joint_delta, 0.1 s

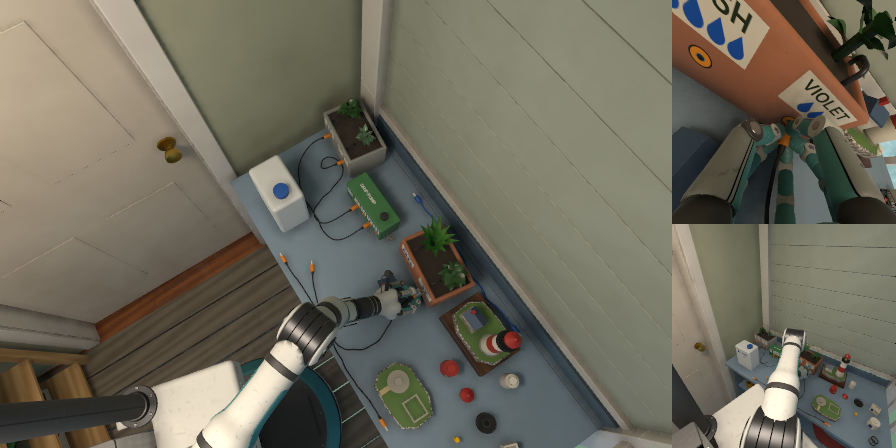R joints -34 79 90 -140 53 -89, 678 258 44, 88 -3 -47, -11 -98 -14, 9, tips 0 -11 146, 15 -4 145, 7 10 146, -6 13 145, -12 -5 145. Torso joints 874. Base. Camera 418 92 1474, 7 32 -95, 95 -32 -4

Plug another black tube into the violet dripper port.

R500500498500504500491t500517489i479506485m486477482r512477482l522509484
